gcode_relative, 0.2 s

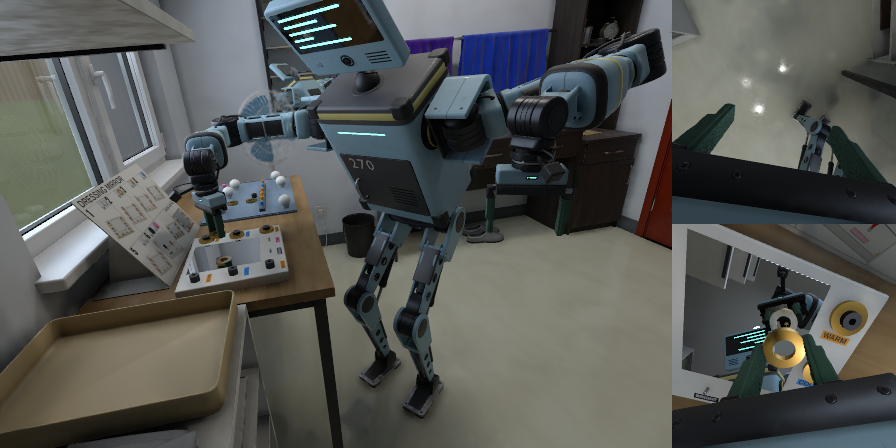R 515 -286 85, -1 -1 -100, -2 -100 1, 44. L 237 460 172, -1 1 -100, 41 -91 -1, 110. Base. Camera 927 646 474, -64 -66 -39, -69 72 -9

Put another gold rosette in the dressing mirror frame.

T1 G91 G1 X32.5 Y32.7 Z-0.8 A0.4 B-0.2 C0.5 S37.6
